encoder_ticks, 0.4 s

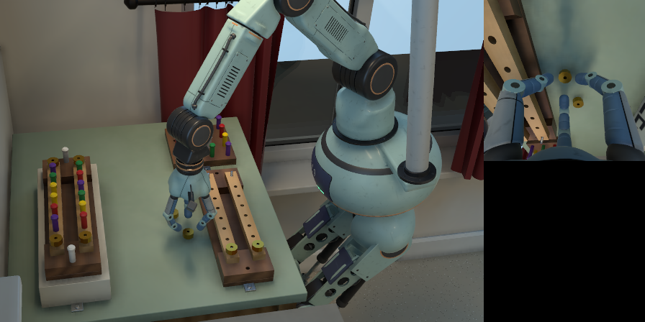R joints -25 31 103 -6 38 65, 430 210 47, 0 1 -100, 81 -59 -1, 40, tips 0 -28 147, 24 14 147, -24 14 146. Torso joints 242. Base. Camera 659 1476 1155, -21 -78 -59, -97 22 5
1768,2402,3218,1982,2476,2790,40,0,-28,147,24,14,147,-24,14,146,242,0,0,2048

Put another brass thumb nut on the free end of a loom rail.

1764,2413,3215,1966,2469,2802,40,0,-28,147,25,14,146,-25,14,146,242,0,0,2048
